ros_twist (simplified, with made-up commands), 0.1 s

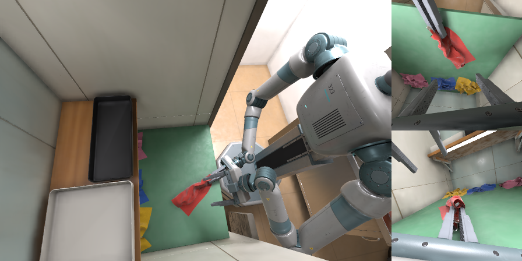R 483 117 827, 92 39 0, 36 -86 -37, 13. L 519 188 983, 64 0 -77, -20 97 -16, 100. Base. Camera 695 259 1850, -16 -38 -91, -98 13 12

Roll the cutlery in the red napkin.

right_twist: {linear: {x: 0.000, y: 0.000, z: 0.000}, angular: {x: 0.00, y: 0.00, z: 0.00}}
right_gripper: {position: 0.009}
left_twist: {linear: {x: 0.000, y: 0.000, z: 0.000}, angular: {x: 0.00, y: 0.00, z: 0.00}}
left_gripper: {position: 0.100}
cmd_vel: {linear: {x: 0.000, y: 0.000}, angular: {z: 0.00}}
